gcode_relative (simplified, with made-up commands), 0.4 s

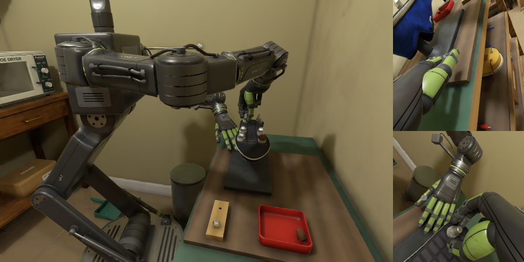R 497 -71 166, 0 0 -100, -18 98 0, 25, tips 15 27 124, 24 67 125, 6 67 125, -10 40 66, -21 39 60. L 431 38 -3, 5 -15 -99, -30 94 -16, 28, tips 56 -104 74, 26 -141 100, 5 -153 102, -18 -145 97, -40 -123 85. Base. Camera 364 -771 400, -5 92 -38, 100 5 -2

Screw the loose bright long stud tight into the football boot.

T1 G91 G1 X-0.3 Y-0.3 Z0.2 A0.0 B0.0 C-0.5 S17.4
T1 M100 (thumb) -0.1 3.2 0.0
T1 M100 (index) 0.0 -4.1 0.0
T1 M100 (middle) 0.0 -4.5 0.0
T2 G91 G1 X0.0 Y0.0 Z0.0 A0.0 B0.0 C0.0 S13.7
